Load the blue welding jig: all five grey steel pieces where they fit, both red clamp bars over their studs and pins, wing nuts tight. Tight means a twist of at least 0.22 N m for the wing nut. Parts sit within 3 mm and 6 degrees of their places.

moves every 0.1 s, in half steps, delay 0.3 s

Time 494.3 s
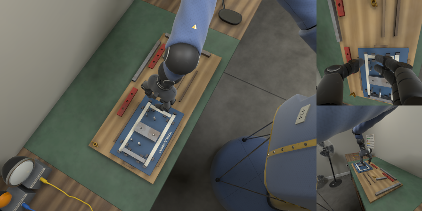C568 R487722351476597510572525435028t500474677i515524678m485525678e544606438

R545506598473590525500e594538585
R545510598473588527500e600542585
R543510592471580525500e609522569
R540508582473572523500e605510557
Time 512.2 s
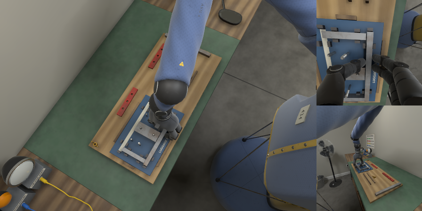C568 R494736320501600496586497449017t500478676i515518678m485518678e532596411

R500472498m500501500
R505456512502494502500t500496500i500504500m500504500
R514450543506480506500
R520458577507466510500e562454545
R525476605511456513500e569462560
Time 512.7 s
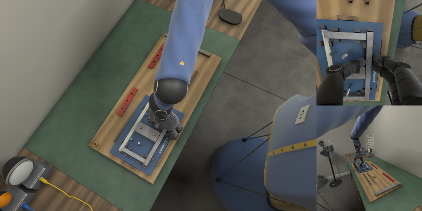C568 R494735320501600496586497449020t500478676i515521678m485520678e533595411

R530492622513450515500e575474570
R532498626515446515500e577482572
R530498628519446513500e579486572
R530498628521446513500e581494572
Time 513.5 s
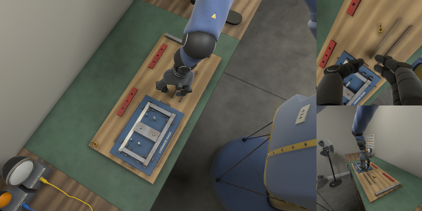C568 R504726363483598508598516510027t500474676i515524678m485524678e562583436

R530500628530450507500e604534583
R530498628530450505500e612544584
R530498620530454505500e614552580
R526498611530458505500e613556572
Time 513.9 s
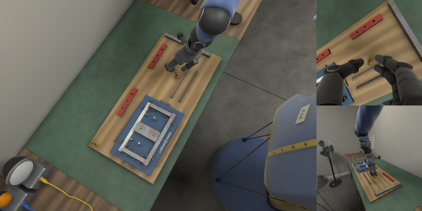C568 R510726391472595515586518548027t500474676i515524678m485524678e583585453

R523498593526466503500e599566563
R517498565520476501500e575574558
R510498539514486501500e546564542
R503498516
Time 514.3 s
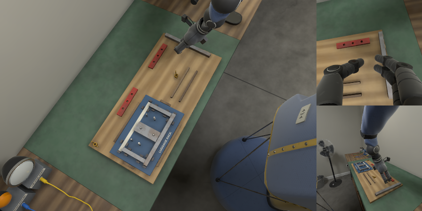C568 R515727417461590522563508577027t500474676i515524678m485524678e607595470

hold
hold
hold
R498500500496500492500e505526514
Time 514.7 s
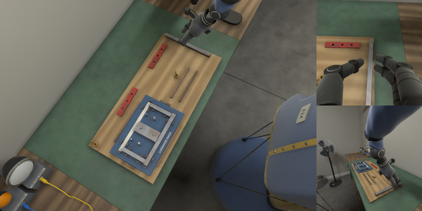C568 R518727427458587525553501585027t500474676i515524678m485524678e618606478

R494504504491500482500e499542520
R488512509484500469500e483550517
R483516511480500459500e464536508
R481518513476502455500e444514493
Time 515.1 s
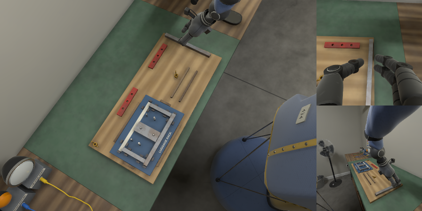C568 R518727427460588525553500585027t500474676i515524678m485524678e617607478

R479520511476502455500
R486526507484500467500
R494532504491500482500
R502526502
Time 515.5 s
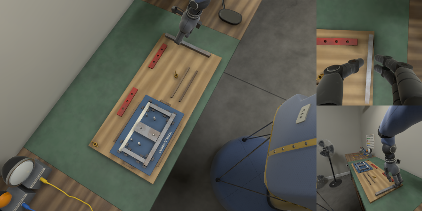C568 R515731429485598512553498585027t500474676i515524678m485524678e610613479

R502516498t500503500i500496500m500497500
R502508496t500504500i500495500m500496500
hold
Rt500504500i500495500m500496500
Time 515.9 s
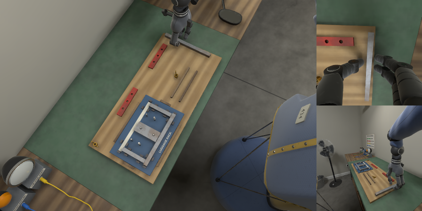C568 R513737431502600503553496585027t500474676i515524678m485524678e601614478

Rt500504500i500495500m500496500
Ri500495500m500496500
Rt500504501i500501500m500496501
Rt500499500m500496500
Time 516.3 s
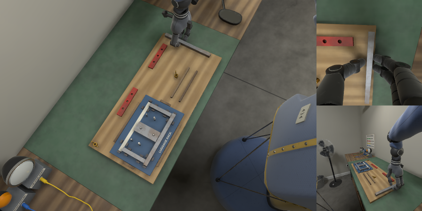C568 R513739430501600503553496585019t500478676i515519678m485520678e600615478

Rt500503499i500495499m500498499
Rt500512495i500488496m500491496
Rt500520490i500482493m500485493
Rt500522490i500483493m500484493
R502494498i500482493m500484493
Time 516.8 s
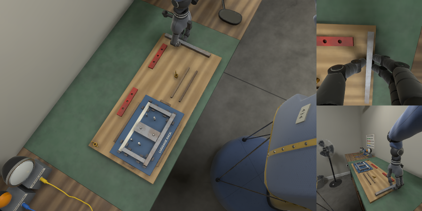C568 R513738430501600504553496585014t500481677i515517678m485517678e600615478

R502484498
R500474498
R500466498
R502464498e508484494
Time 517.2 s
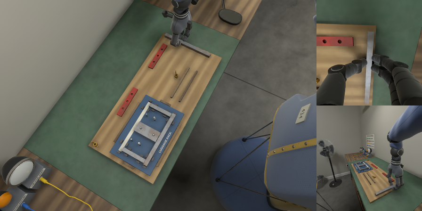C568 R513739430501600503553496585010t500483676i515515678m485516677e600615478

R502474498
R500486496
hold
hold
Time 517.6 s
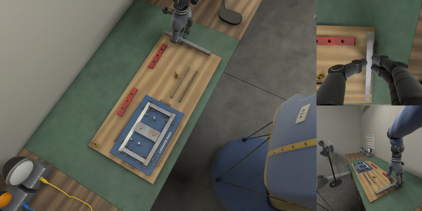C568 R514733431501600503553497585010t500483676i515515678m485516677e602612477

R493496480500492498500
R482492459500484498500
R467488430500472498500
R458484410500464500500e428474460
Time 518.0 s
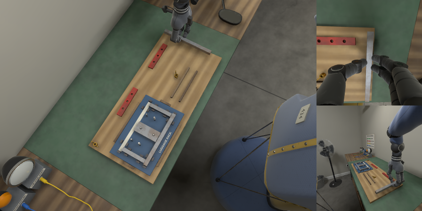C568 R513732430501600504553496585010t500483676i515515678m485516677e602611477

R451482393500458500500e416468450
R447482389498456500500e413470444
R446484387498454498500e409476439
R446488387498454498500e409480435
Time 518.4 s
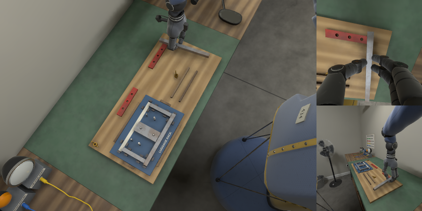C568 R508731420502600504540496592010t500483676i515515678m485516677e590607471

R448492387498456500500e413484432
R446494385498454500500e414486426
R447496389500456500500e416490424
R446496387500454500500e418492420
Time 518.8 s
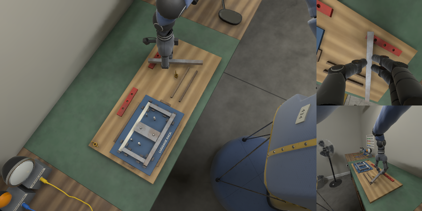C568 R497728397501600504508495600010t500483676i515515678m485516677e571600456

R448496387498454500500e422494414
R448498387498456498500
R446496387500456500500
R446496387500454500500
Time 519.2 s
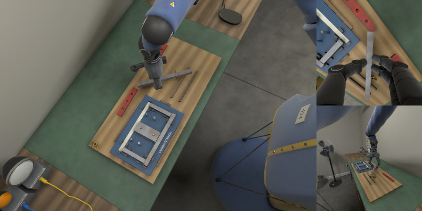C568 R484727371500600505471495596010t500483676i515515678m485516677e552596439

R448498387500454500500e439498401
R448500387500454500500e441500397
R451506393500458498500e447506401
R455512402500462498500e451512407
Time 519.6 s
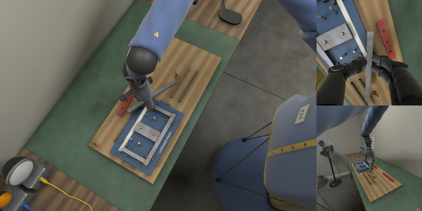C568 R472727347500600505441496581010t500483676i515515678m485516677e537595418

R466514426500470500500e463514430
R477508449498480502500e476512455
R489502475498490502500
hold
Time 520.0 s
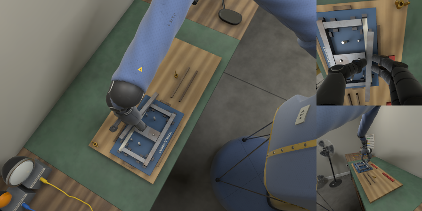C568 R462729325501600505419497559010t500483676i515515678m485516677e525595396

hold
hold
R500498498
R498500500502500502500
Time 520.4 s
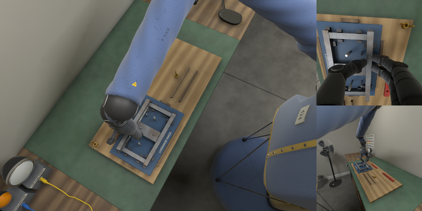C568 R458731318500600505414497551010t500483676i515515678m485516677e523596390

R498504502502502502500
R500506502
R500506500
R500506498
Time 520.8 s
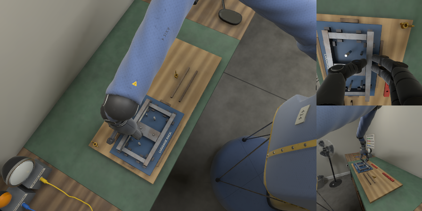C568 R458731319499600505414497551010t500483676i515515678m485516677e523596390

R502508496
R506508496
R506506496
R504506496
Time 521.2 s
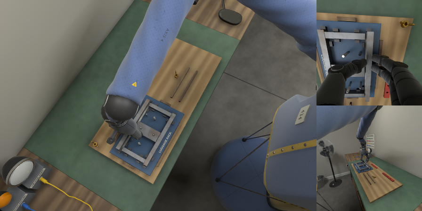C568 R457733319498600505414496551010t500483676i515515678m485516677e522598391

R502506496
R502508498
R502506498
R502504498
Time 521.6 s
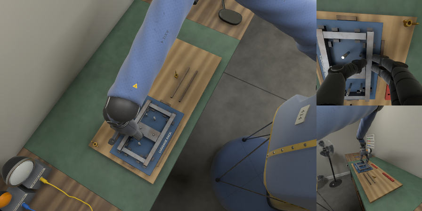C568 R458735319498600505414496551010t500483676i515515678m485516677e521599391

hold
hold
R500498498
hold
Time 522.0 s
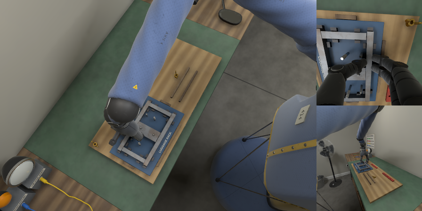C568 R458737319498600505414496551010t500483676i515515678m485516677e521600391

hold
hold
R502496498
hold
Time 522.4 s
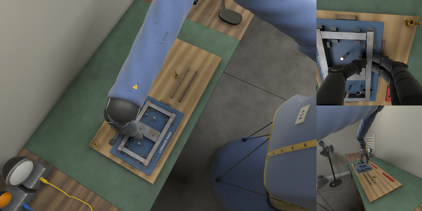C568 R458736319498600505414496551010t500483676i515515678m485516677e521600391

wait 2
Rt500519491i500483493
R500498498t500509496i500492497m500492497
Rt500499500i500500501m500501500
Rt500499500i500502500m500502500
Rt500498500i500503500m500503500
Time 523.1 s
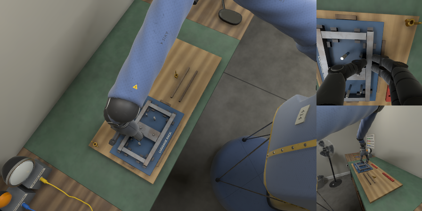C568 R458736319498600505414496551010t500483676i515515678m485516677e521599391

hold
hold
Ri500501500m500501500
hold
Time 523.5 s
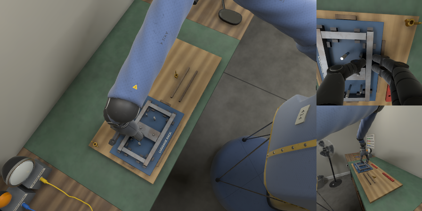C568 R458736319498600505414496551016t500479676i515518678m485518678e521599391

R504488502500504502500
R506474508502510504500
R511446521502522506500
R516418531502534510500i500502500
R523410551501552516500t500499500m500501500
R531426570499570522500i500502500
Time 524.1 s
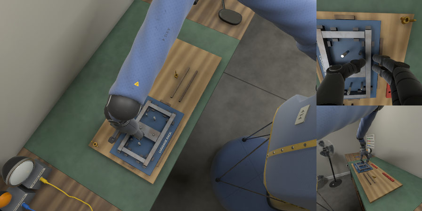C568 R459733320497600506417494556017t500479676i515518678m485519678e522598392

R534456580497578524500t500499501
R532482580495578524500e546498580
R525496563493564520500m500501500
R520498543495546516500
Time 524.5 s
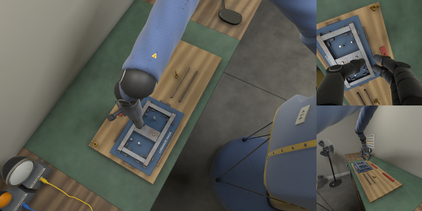C568 R464717333486599508449486585019t500479676i515520678m485520678e533590405

R513498523498526508500
Rt500499500
hold
R500498498502500500500
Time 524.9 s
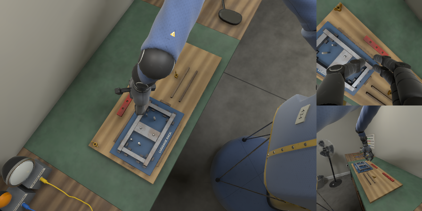C568 R468716345477597511489486598020t500478677i515521678m485521678e541590419

hold
hold
Rt500496502i500505502m500505502
Rt500478506i500523506m500522506
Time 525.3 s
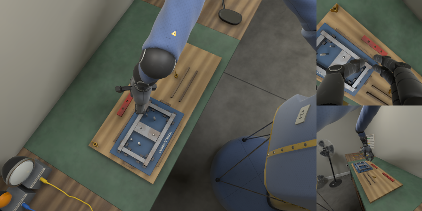C568 R468716346477597512492486599021t500477677i515521678m485521678e541590420

Rt500457506i500541505m500544506
Rt500446500i500554500m500555500
Rt500453494i500544495m500544495
Ri500530494m500529493
Ri500515496
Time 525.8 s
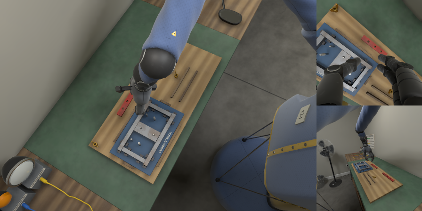C568 R468716346477597512492486599064t500456683i515542684m485543684e541590420

Rt500495498i500507498m500506498
Rt500498499i500501499m500500499
R504498502498506502500t500508499i500491499m500491500
R507500510498512504500t500512500i500489500m500488500
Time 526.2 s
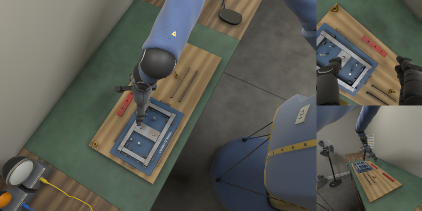C568 R468716346477597512492486599152t500411678i515586679m485587679e541590419

R511502519496520506500t500511500i500489500m500488500
R513504525496526506500t500509500i500489500m500489500
R514504533494532508500t500507500i500489500m500489500
R518506539492540510500t500506500i500489500m500489500e522514543
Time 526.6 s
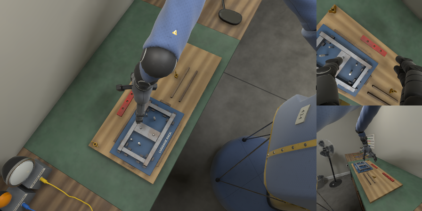C568 R469716347476596512496487599142t500416677i515581678m485581678e542590421

R522506545489546511500t500506500i500489500m500489500e528514549
R523508551487550513500t500507500i500489500m500489500e531518554
R525508553487552515500t500508500i500489500m500489500
R525508555485552515500t500508500i500489500m500488500
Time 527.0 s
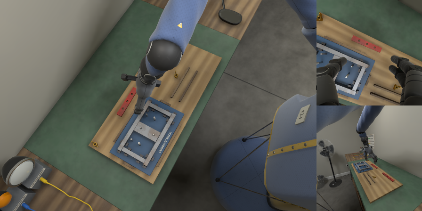C568 R472717354474596513520493598119t500426677i515568678m485567678e546592428

R523508553485552515500t500509500i500489500m500488499
R525510555485554515500t500509499i500489495m500488493
R525510555483554515500t500509499i500488489m500489488e543522552
R525508555483554515500t500509500i500494494m500495493
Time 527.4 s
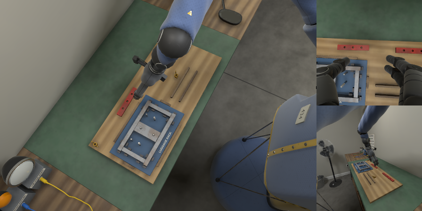C568 R476719365469594514551504586099t500434677i515556678m485556678e553596440

R527508555483552515500t500510497i500496492m500497494
R525508555481552515500t500512491i500498496
R525508557479552517500t500509492i500500499m500499499
R523508555481552517500t500505502i500496498m500496499e553530553
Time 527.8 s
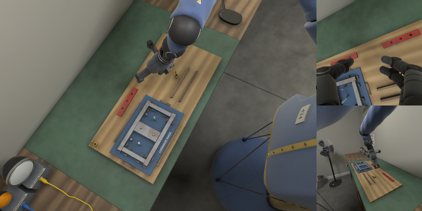C568 R481722379464592515581523555071t500446676i515540670m485539668e562600450

R525510553481550515500t500499501i500500499m500501500e552528547
R523508551481550515500t500502496i500499500m500501500e554530547
R523508551479548515500t500506495i500498500m500498499e558536547
R522506547481542515500t500501496i500501500m500501500e558534543
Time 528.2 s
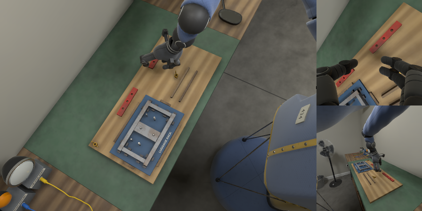C568 R486724391459590516591539516057t500458670i515539667m485537666e573607462

R518504541483536513500t500499497
R514504533487530511500
R513504525490524507500
R511502519492520506500
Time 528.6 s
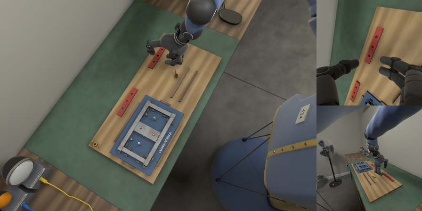C568 R490726401456588517587547483052t500462667i515537666m485537666e584613471

R507500510494512504500
R504498504
hold
hold
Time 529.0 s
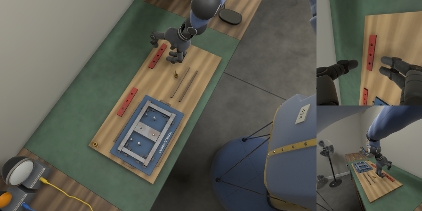C568 R493728409453586519576550459056t500460665i515538666m485538666e591617475

R500498496t500501499i500499499m500499499
R496504498496502492500t500509494i500491494m500491494
R490512502493502482500t500504499i500499500m500499500
R482522505488500467500t500506498i500496499m500496499e473500489
